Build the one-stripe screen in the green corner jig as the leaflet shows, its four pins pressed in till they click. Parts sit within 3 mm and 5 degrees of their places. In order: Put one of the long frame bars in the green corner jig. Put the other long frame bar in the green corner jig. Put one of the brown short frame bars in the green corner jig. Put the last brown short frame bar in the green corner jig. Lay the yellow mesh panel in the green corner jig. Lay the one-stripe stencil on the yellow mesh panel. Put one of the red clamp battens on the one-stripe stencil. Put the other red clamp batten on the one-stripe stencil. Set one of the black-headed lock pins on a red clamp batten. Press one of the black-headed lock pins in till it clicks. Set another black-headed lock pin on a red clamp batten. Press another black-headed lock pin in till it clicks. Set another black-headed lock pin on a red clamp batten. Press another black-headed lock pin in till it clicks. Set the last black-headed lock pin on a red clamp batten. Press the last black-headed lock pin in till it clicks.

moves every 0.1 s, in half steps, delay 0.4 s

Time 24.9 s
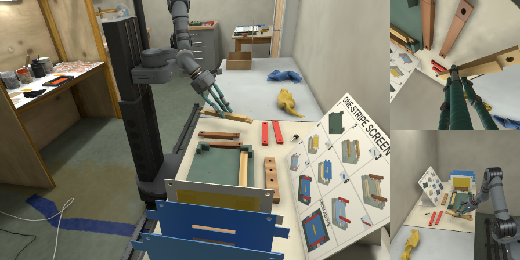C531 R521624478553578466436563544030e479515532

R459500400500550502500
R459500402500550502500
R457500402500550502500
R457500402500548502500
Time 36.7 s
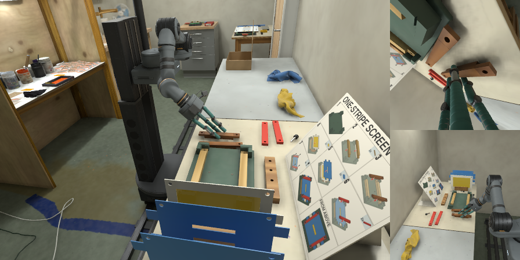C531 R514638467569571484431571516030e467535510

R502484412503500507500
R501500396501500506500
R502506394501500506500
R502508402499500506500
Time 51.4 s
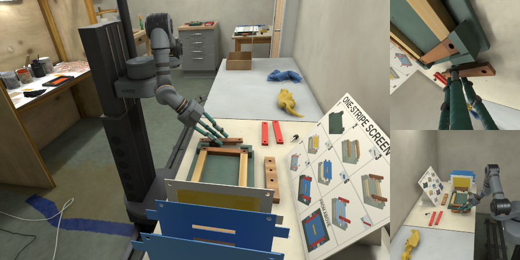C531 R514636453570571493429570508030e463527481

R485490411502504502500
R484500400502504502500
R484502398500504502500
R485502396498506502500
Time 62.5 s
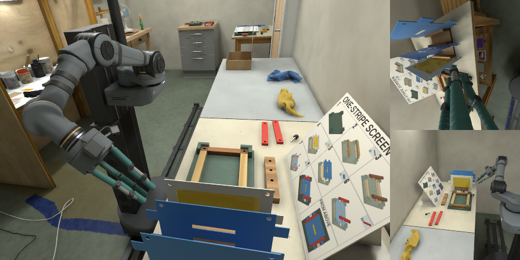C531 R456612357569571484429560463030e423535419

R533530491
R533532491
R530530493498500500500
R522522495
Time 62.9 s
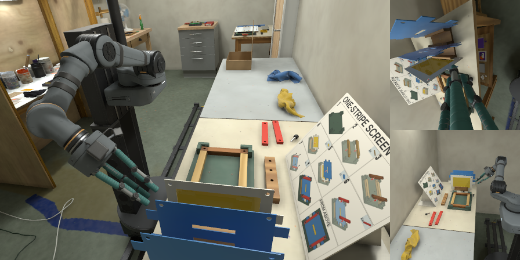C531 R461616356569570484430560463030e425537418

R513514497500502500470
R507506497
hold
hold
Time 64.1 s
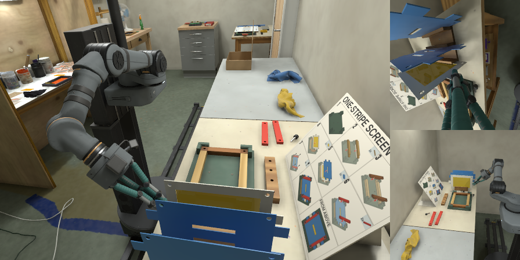C531 R467622354569570483429560463006e430541417

R500442502
R500432502
R500442502
R500464500500498500500
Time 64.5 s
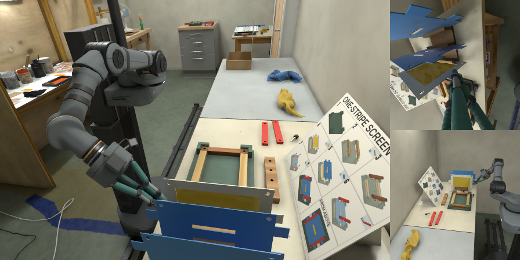C531 R467618354569570483429560463005e430539417

R502484500
hold
hold
hold
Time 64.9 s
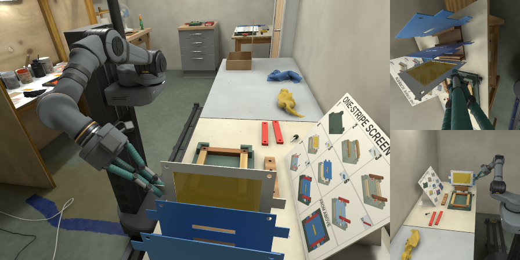C531 R467606354569571483429560463005e430532420

B500503500
B500511500
B499523500
B499535500
B500545500
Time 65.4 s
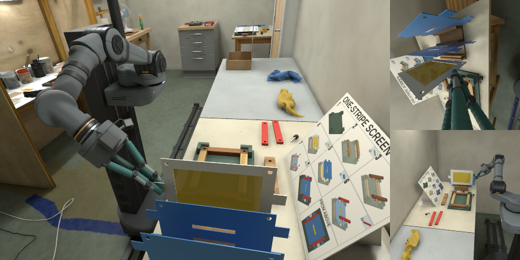C531 R467606354569571483429560462005e430532420

R502498502498502500500 B500553500
B499560500
B499563500
B500564499
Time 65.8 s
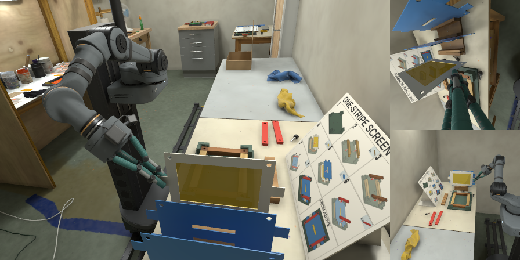C531 R469606365569571484429560462005e433532433

B499564499
B499561500
B500556500
B499548500
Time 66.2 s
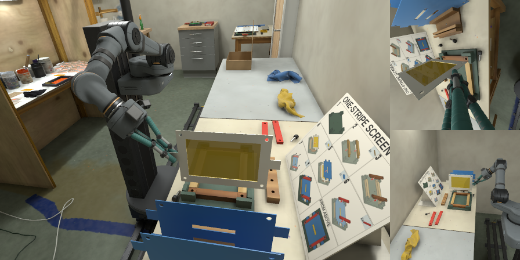C531 R475606391569570482429560463005e439532460

B499539500
B500528500
B500517500
hold
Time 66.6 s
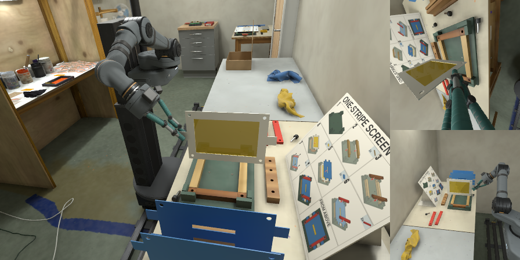C531 R481606417569571482429560463005e444532485

hold
R502504500505504495500 B500500500
R506504508512510492500
R511504517522518486500
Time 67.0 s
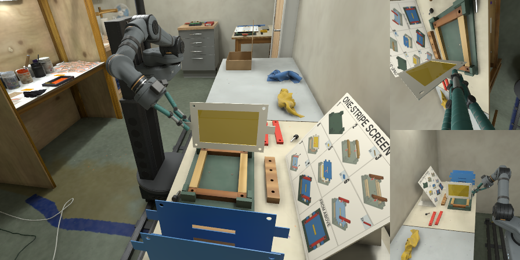C531 R483606428569571482429560463005e446532493

R516506522529526482500
R517510522536530477500
R521510523538532476500
R519510523538532476500
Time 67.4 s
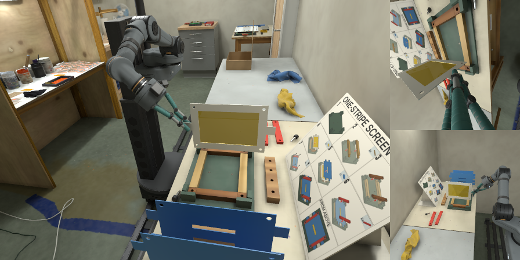C531 R484606428571569483430565471005e446532493

R521510525538532476500
R519508525536532475500
R519508523536532477500
R519510523538532478500
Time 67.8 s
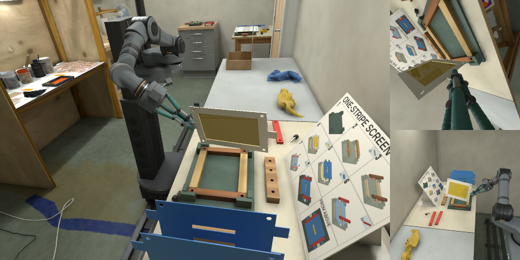C531 R488609433578561483439579506005e445533494

R520510521538532476500
R523510517532532475500
R527512514527534473500
R536514506521536470500
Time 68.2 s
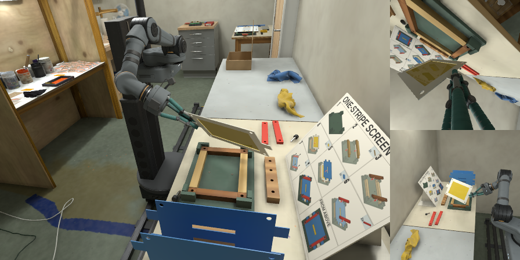C531 R492611439583552479460581542005e445534497

R541516501516540467500
R542516495509542467500
R543516493508542467500
R543516491508542467500
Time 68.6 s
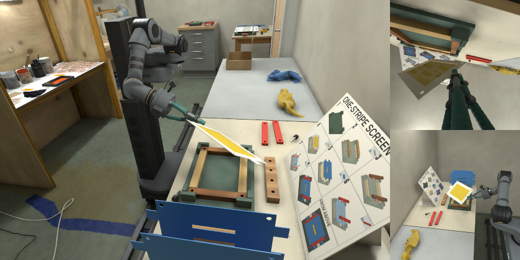C531 R498614442586539465495572569005e446537499

R543518491508544467500
R543518491508544467500
R541520493507542469500
R534522495508536473500
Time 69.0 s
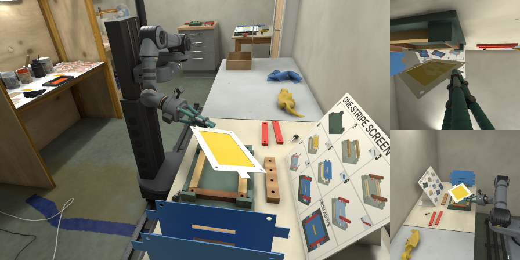C531 R506617441580523444530565570005e454546503

R524520495504526480500
R513514497503514488500
R507510497501506496500
R502504498
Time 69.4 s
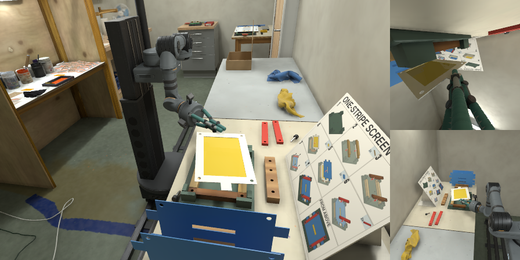C531 R515622440562510422565549558005e472557506

hold
hold
R498504502
R498508502500502500500
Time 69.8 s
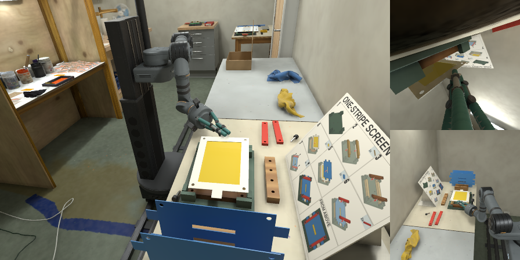C531 R518625440554508416574543552005e477561507

R498514502500502502500
R499520504
R500522502500502502500
R500518500
R502516502
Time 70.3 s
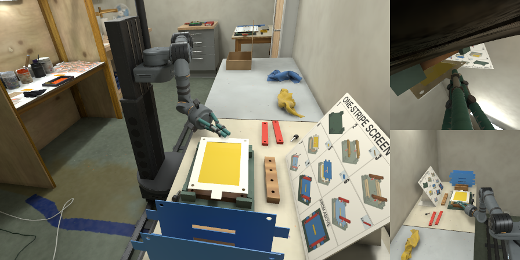C531 R517627440554508416574544551005e477562507

R498512500
R498506500
hold
hold
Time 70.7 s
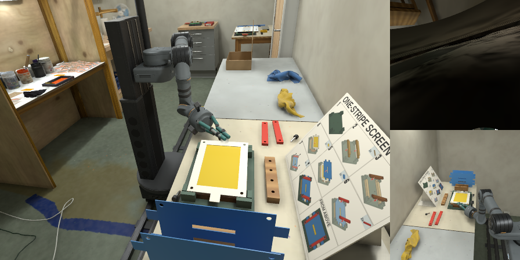C531 R517631440553508416574545551005e478566507

R500500500502500500540
R500500500502500500540
R500500500500500500540
R502500500500500500540
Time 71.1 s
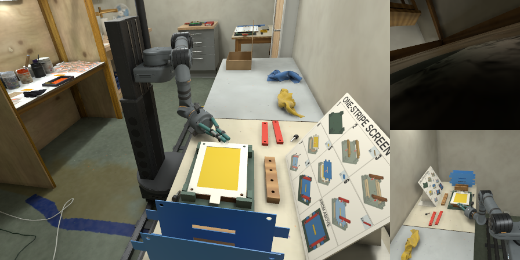C531 R517632440553508416574545551005e477567507

R502500500500500500540
R500500500500500500535
hold
hold
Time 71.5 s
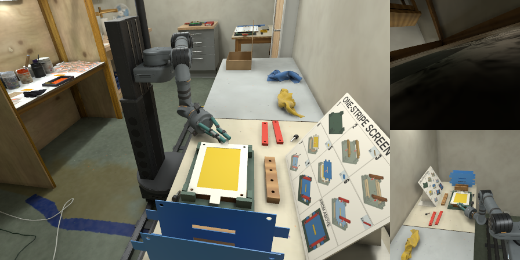C531 R517632440553508416573545551022e477567507

hold
hold
R500500502
R496500509
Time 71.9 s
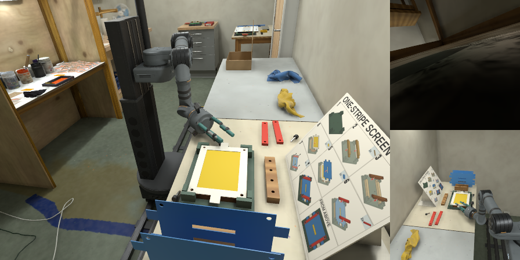C531 R517632440553508416573545551057e477567507

R490500518
R478500532
R471496545
R471482545
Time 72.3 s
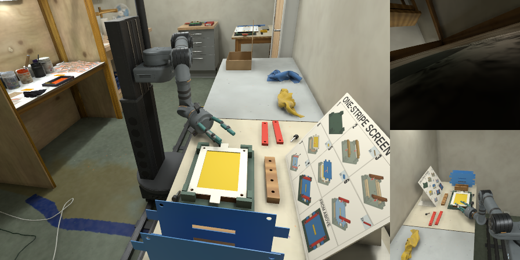C531 R517632442553509416573545551061e477567507

R478464534
R485446519497496505500
R488434506491490510469
R484438500485480519500
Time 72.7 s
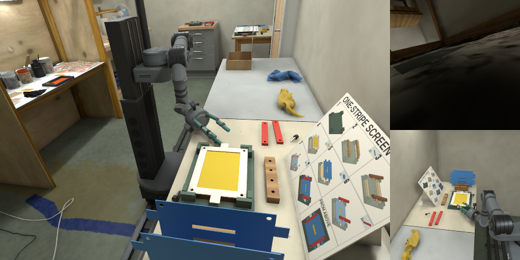C531 R511629450553509416573545551061e472565510

R478452499479470528500
R471466500472462535500
R467476503468456542500
R462482504467454544500
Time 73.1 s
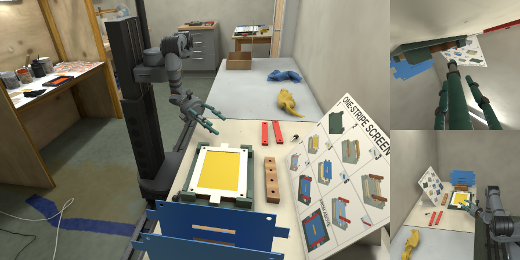C531 R508617452561509421562556554053e465552513

R460482503467454544500
R462484504467454544500
R462484504467456546500
R462486504467456546500
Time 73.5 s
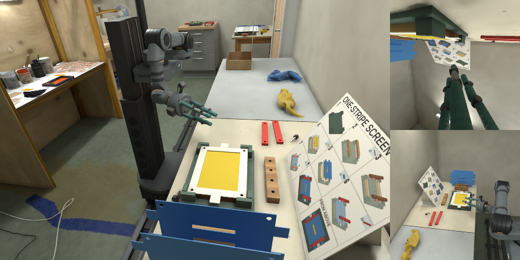C531 R502612452578513438529580553030e450545513

R460486503467456544500
R460486503469456544500
R460486503469458544500
R460486503467458544500
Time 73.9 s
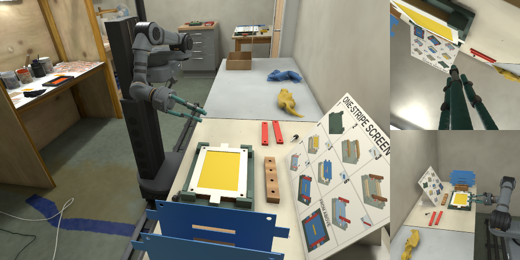C531 R493608453587530462483593534030e443538512

R460486503470456542500
R465486502473462539500
R469488499476468534500
R480492499484478523500
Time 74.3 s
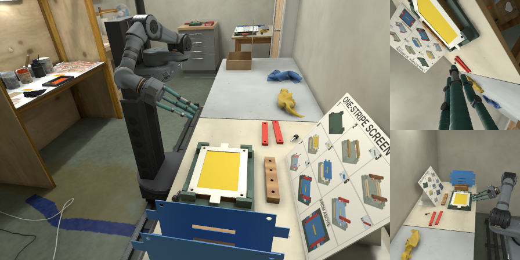C531 R483604454582555482444583495030e443531511

R487496501491486512500
R494500501495494505500
R498500500
hold
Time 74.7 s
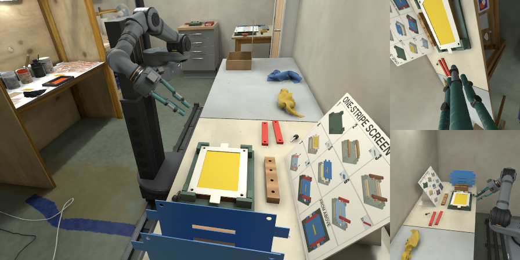C531 R478602454572569489432567471030e446526510

hold
hold
B500496500
B500489500
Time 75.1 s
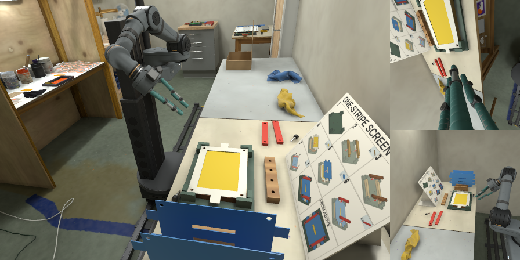C531 R477602454571570489431565468030e446525511

B500480500
B501472500
B501465500
B500458501
B500452501
